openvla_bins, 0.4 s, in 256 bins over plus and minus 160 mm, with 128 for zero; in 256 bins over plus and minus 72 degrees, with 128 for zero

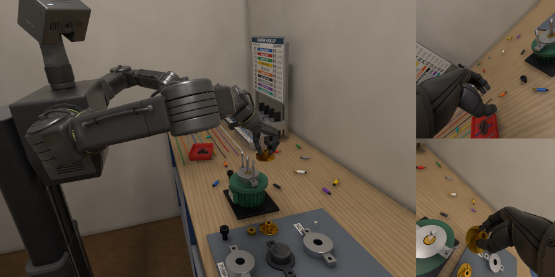R 178 38 863, 10 92 37, 97 -17 17, 13, tips 13 24 105, 20 50 105, 5 51 105, -8 34 48, -18 35 43. L -39 -68 1159, 9 92 37, -97 17 -17, 32, tips 12 -17 104, 20 -61 105, 5 -62 105, -8 -34 56, -18 -33 50. Base. Camera 604, -9 -92 -37

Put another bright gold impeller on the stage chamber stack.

103 120 165 128 128 128 1 128 128 128 128 128 128 128 128 128 127 129 127 128 128 128 128 128 129 128 128 128 100 128 128 128 128 128 128 128 128 128 128 128 128 128 128 128 128 128 128
